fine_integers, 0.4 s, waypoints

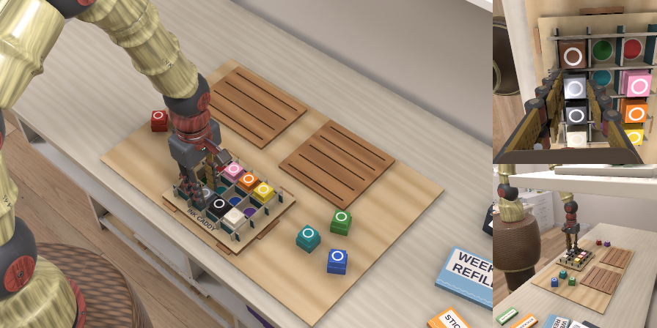R 441 -171 891, 1 0 -100, 84 -54 0, 31. Base. Camera -449 -526 2109, 61 18 -77, 20 -98 -7
44070,-17101,89056,-27539,-15101,-122,3089,0,0,0

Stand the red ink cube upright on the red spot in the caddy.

44071,-17097,89494,-27680,-14985,-54,4438,16,9,11
